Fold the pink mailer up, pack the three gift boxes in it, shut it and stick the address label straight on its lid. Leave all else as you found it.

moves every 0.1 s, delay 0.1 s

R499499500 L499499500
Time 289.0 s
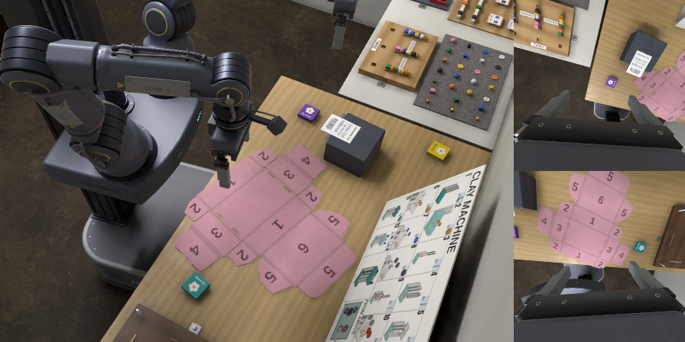C556 R490712402500600500471500404110e412644402 L552711498500600500471500404110e483649535

R499497500 L499497500
R499491501e501492500 L499491500e501492500
R499483501e501483500 L499483500e500483500
R499476501e500477500 L499476501e500477500
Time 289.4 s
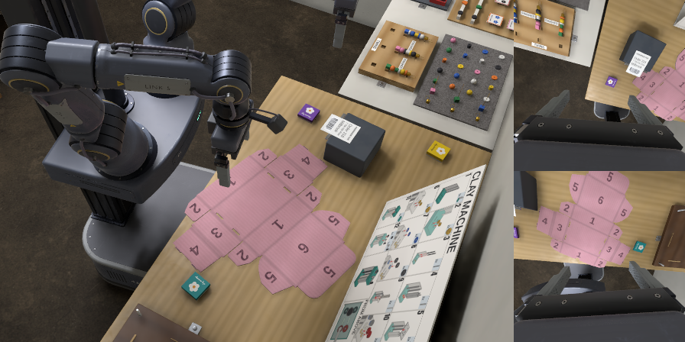C556 R490709402500600500471500404110e412640402 L552707498500600500471500404110e483646535

R499472500e500478500 L499472501e500478499
R499473500e500478500 L499473501e500478499
R499476500e501478500 L499476500e501479499
R499480501e501478500 L499479500e501479500
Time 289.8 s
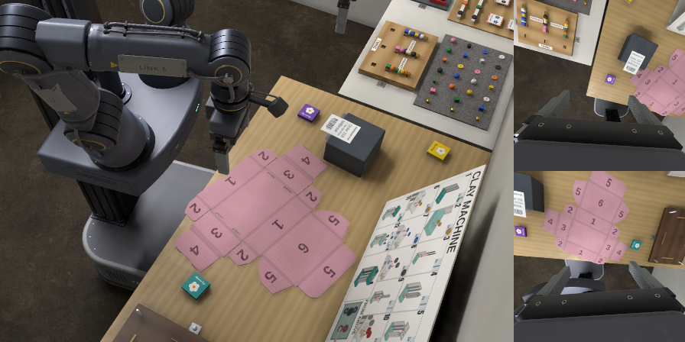C556 R489699402500600500471500404110e411634402 L552698498500600500471500404110e483639534

R499479501e501478500 L499479500e501478500
R499478501e501478500 L499478501e500478500
R499477500e501478500 L499477501e500478500
R499481500e501478500 L499481500e501479500
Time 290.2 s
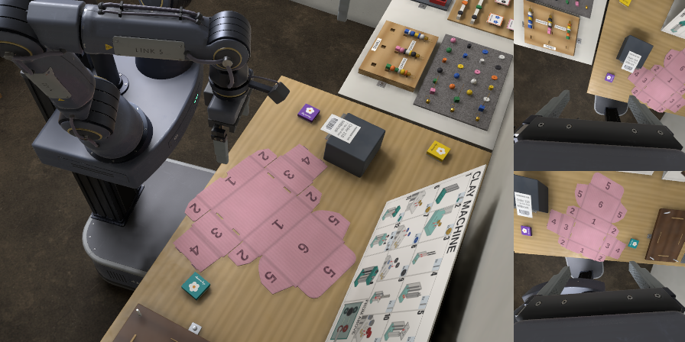C556 R490690402500600500471500404110e411625402 L552689498500600500471500404110e483630535

R499490500e502484499 L499490500e501484500
hold
hold
hold
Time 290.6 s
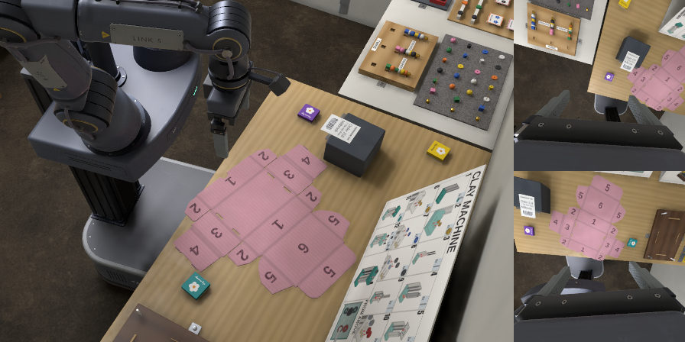C556 R490687402500600500471500404110e412618402 L552686498500600500471500404110e483624535

hold
R499501501500500500460
R500514502499501499460
R501529503499503498460
R502542503499504496500
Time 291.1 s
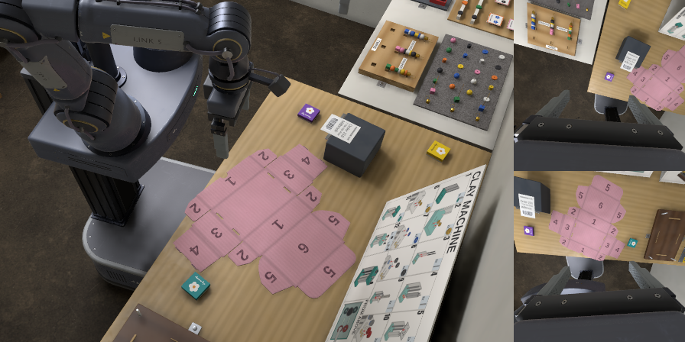C556 R490691402500600499470500405109e413618401 L552686498500600500471500404110e483624535

R503548504498505496462
R503550505498505496500
R504550505498505496500
R503549504499505496500
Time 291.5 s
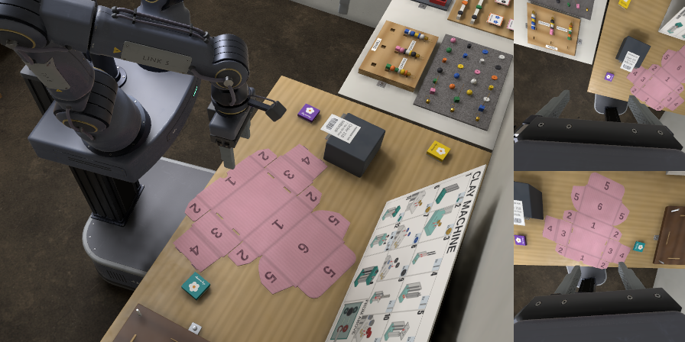C556 R491708403505600497464499407070e416618401 L552686498500600500471500404110e483624535

R503550504499505496500
R503550504498505495500
R503550505498505495500
R503550505498505496500
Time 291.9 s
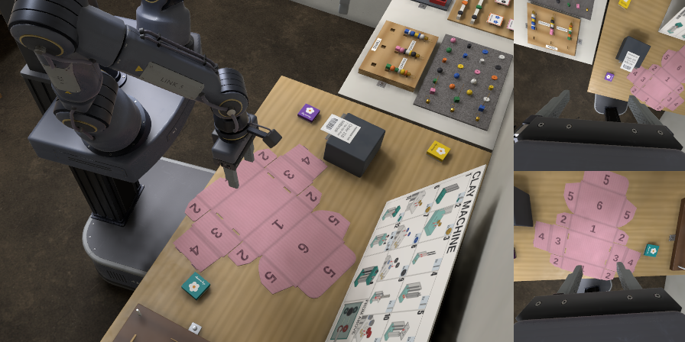C556 R493729405510599495457499410064e428620400 L552686498500600500471500404110e483624535

R503549505499505496500
R503545505499503497500
R502539504499502498500
R501523502
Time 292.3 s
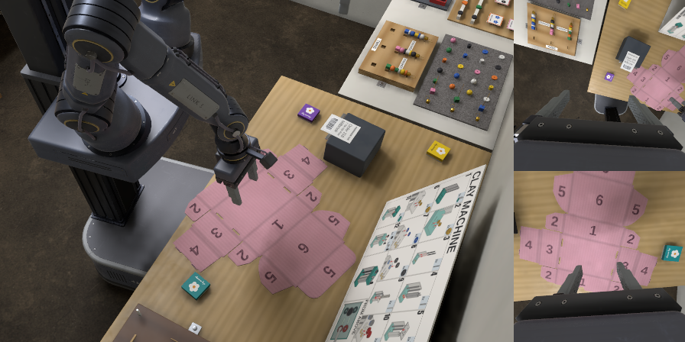C556 R495752407514599492452500412064e450627403 L552686498500600500471500404110e483624535

hold
hold
hold
hold
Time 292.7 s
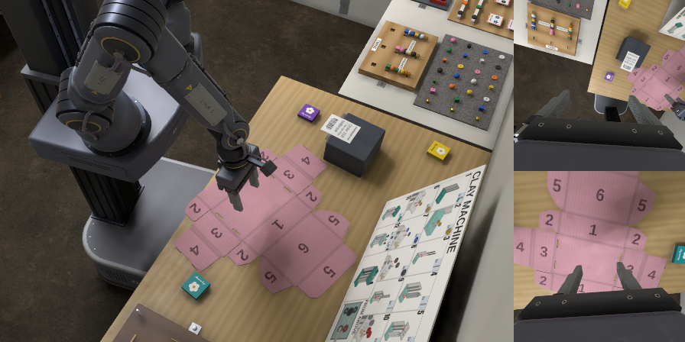C556 R495756407515598491451500413064e452627405 L552685498500600500471500404110e483624535

hold
hold
L498499500
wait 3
L499499501 B500496497
B499485490
B498469479
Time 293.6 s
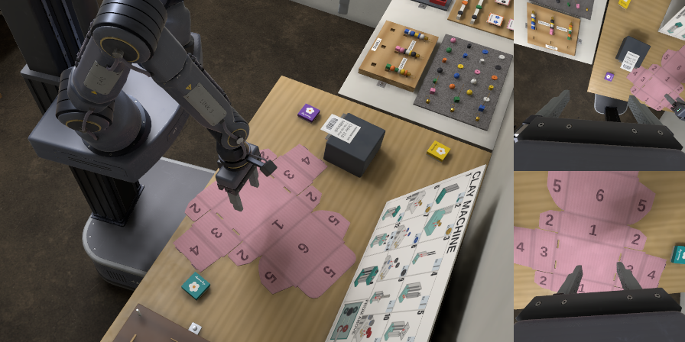C556 R494756406515598491451500413064e451627402 L552686497500600500470500405110e482624532

B496454469
B495445463
B495442461
B496447464
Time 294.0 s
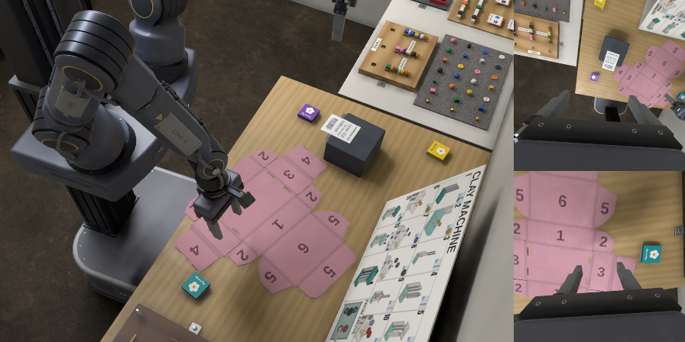C556 R482756385514598490444500417064e439627386 L546685471500600500463500407110e480624513

B497455470
B498469479
B499487490
hold
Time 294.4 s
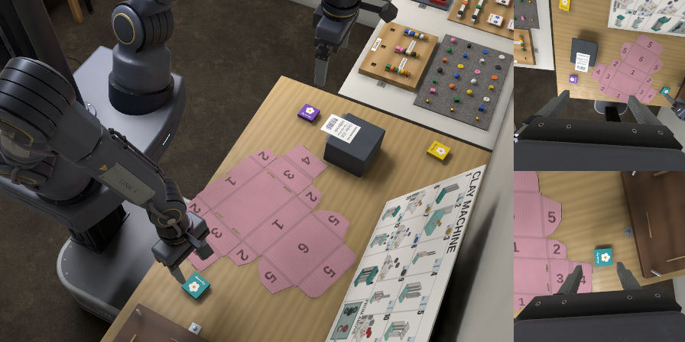C556 R466756361514599489437500422064e424627367 L537685441500600500455500411110e475624490

hold
hold
hold
hold
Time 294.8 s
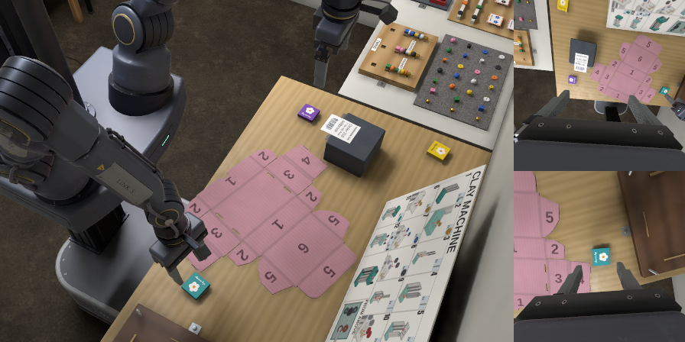C556 R466756362513598489437500422064e423627366 L538685441500600500455500411110e475624489

hold
hold
hold
hold
hold
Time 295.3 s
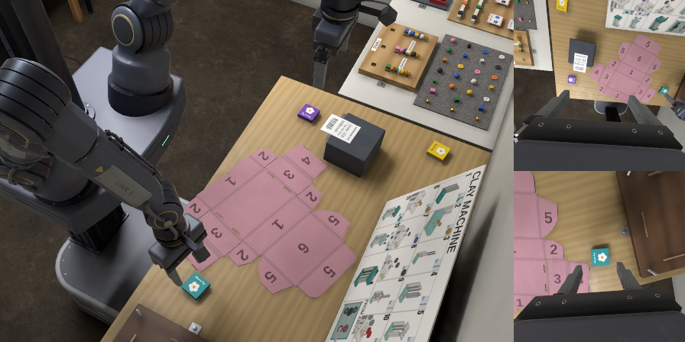C556 R466756362513598489437500422064e423627366 L537685441500600500455500411110e475624489

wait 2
R500510500
R500521499
R501528498
R501528498
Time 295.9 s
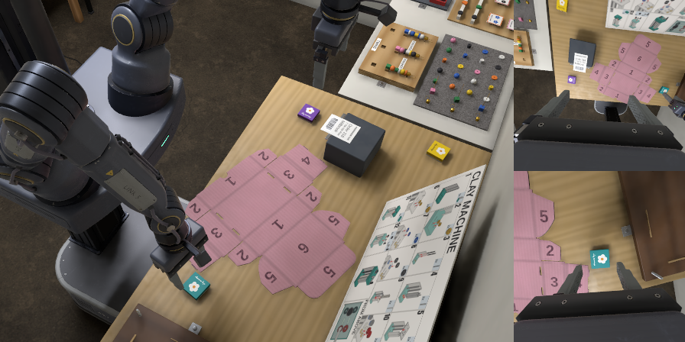C556 R466763361513599489437500423064e431631368 L537685441500600500455500411110e475624489

R501525499
R501521499
R500517499
R499514499
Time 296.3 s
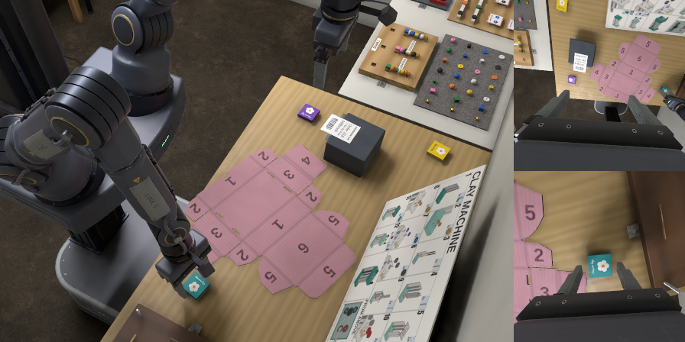C556 R467771360513599489437500423064e441637371 L537685441500600500455500411110e475624489

R500508499
hold
hold
R499499501500500500478
hold
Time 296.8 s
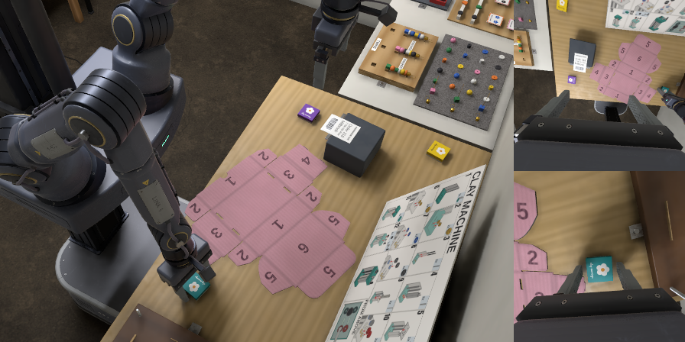C556 R467774360513598489437500422064e445640374 L537685441500600500455500411110e475624489

hold
R499500500
hold
hold
R499497500
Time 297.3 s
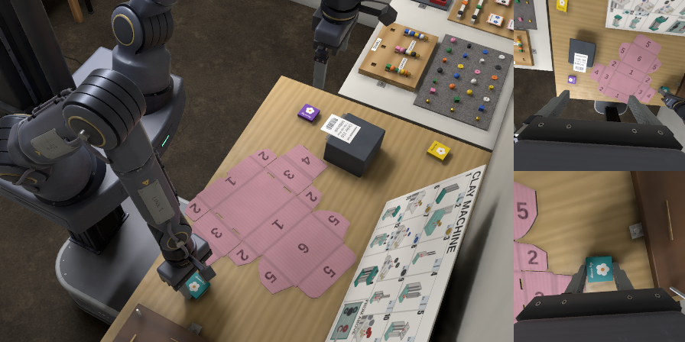C556 R467774360513599489437500422045e445640374 L537685441500600500455500411110e475624489

R498483501
R498468502
R504459498500498500500
R513460492500496500500
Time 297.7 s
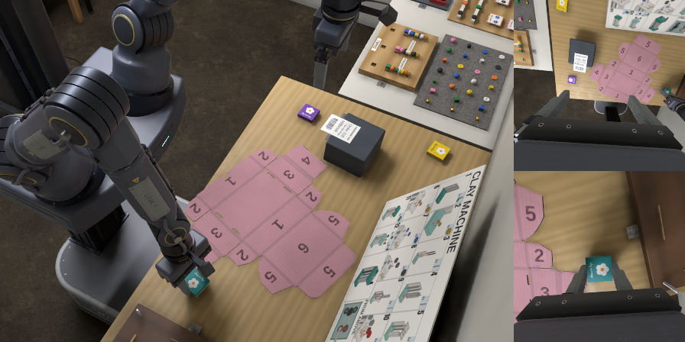C556 R467766361513598489437500422045e433632367 L537685441500600500455500411110e475624489

R526474482500493500500
R536491476500491500500
R542504473500490500500
R543507472500490499500
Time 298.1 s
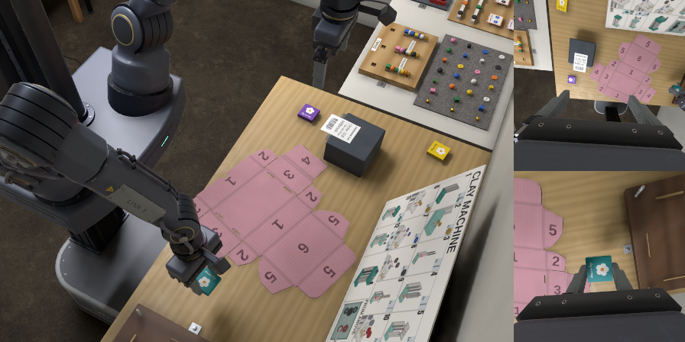C556 R476757354514599490444500417045e426633359 L537685441500600500455500411110e475624489

R538508475500492499500
R530506480500495499500
R519503488500497500500
R509501494
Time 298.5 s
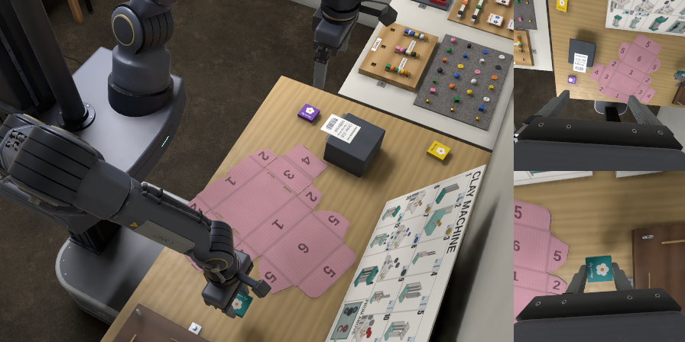C556 R492760344515599492453500411045e432643350 L537685441500600500455500411110e475624489

hold
hold
hold
hold
hold
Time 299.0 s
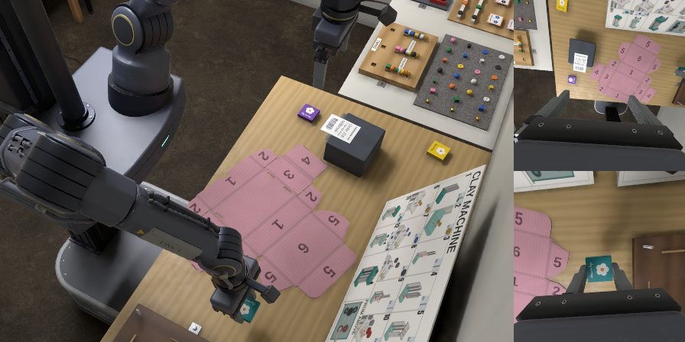C556 R495761343515599492454500411045e433645349 L537685441500600500455500411110e475624489

R498499501
hold
hold
hold
R501510500 L499511493500494503500
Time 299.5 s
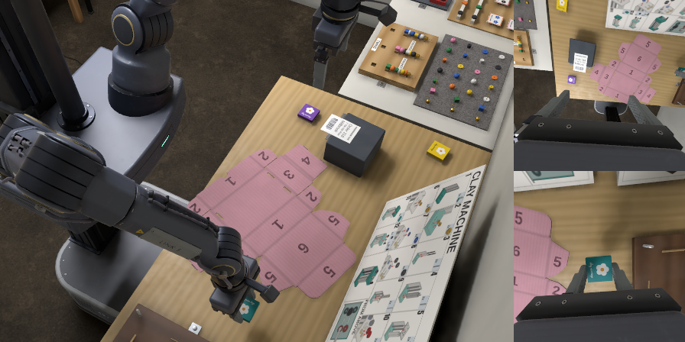C556 R495761343515599492454500411045e433645349 L537685441500600500455500411110e475624489

R502522499e511516494 L499524486499488505480
R502527498 L501533482499485507500
R501523499 L500534481499484507500
R500517500 L500533481499483507500
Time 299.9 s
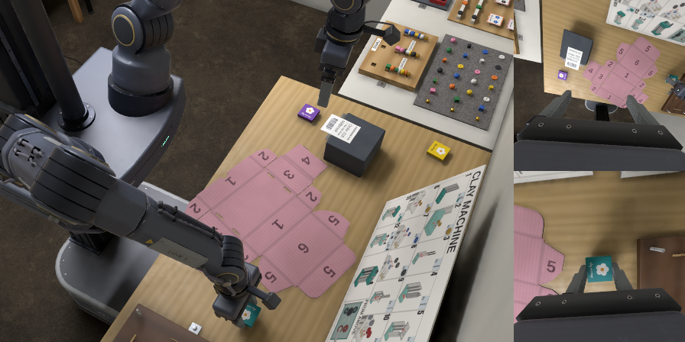C556 R496770342515599492454500411045e438651348 L538697434491600498473496404090e481628483

R499514501500500499515 L499534480499483508500
R500509500 L500535480499483508500
L500535480498483507500
L500535481498483507500
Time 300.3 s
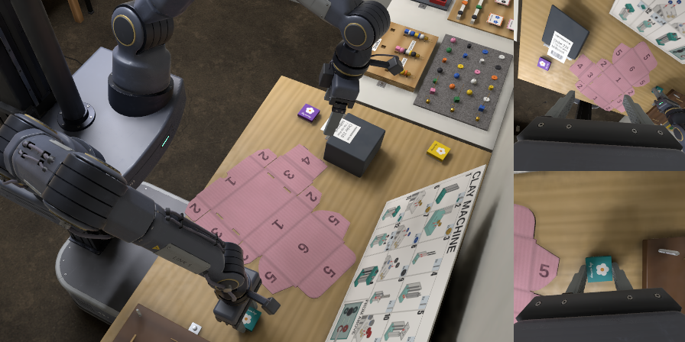C556 R496774342516598493454501411045e440653347 L538710427482598494494493400090e487632478

R499496501 L500534481498483508500
R499482501 L500533480499484508500
R499467501 L500534480499483507500
R499457500 L499535480499483507500
